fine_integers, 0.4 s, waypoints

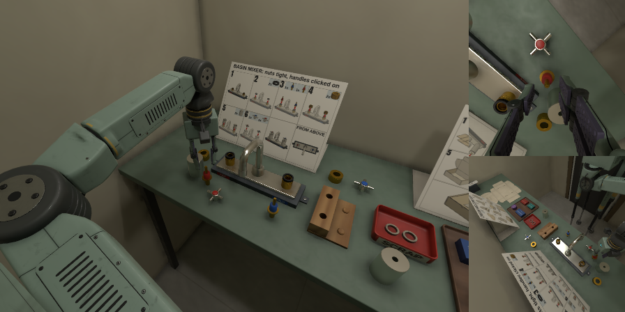R 604 371 107, 1 0 -100, -71 70 -1, 37. Base. Head 31 40. Camera 229 44 523, 66 40 -64, 52 -86 0
60372,37086,10665,-12050,28968,-79,3656,0,0,0,5437,6907

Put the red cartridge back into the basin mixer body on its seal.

60371,37016,5615,-12056,29011,-65,3579,4,11,1,5430,6908
